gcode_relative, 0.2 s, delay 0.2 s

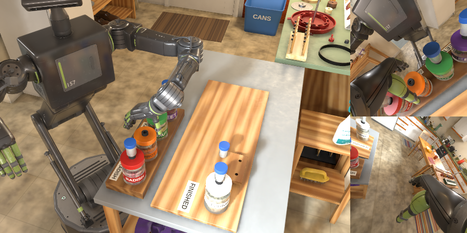R 360 -352 280, 0 0 -100, 100 0 0, 96, tips 15 -12 123, 21 106 124, 4 106 125, -13 107 122, -28 104 102. L 405 59 163, -1 -1 -100, 93 36 -1, 95, tips 15 8 124, 21 -101 125, 4 -102 125, -13 -102 122, -28 -101 104. Base. Camera 1112 -414 991, -56 48 -68, 65 76 0

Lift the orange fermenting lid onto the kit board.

T2 G91 G1 X0.0 Y0.0 Z0.0 A-0.2 B-0.4 C-0.5 S94.1
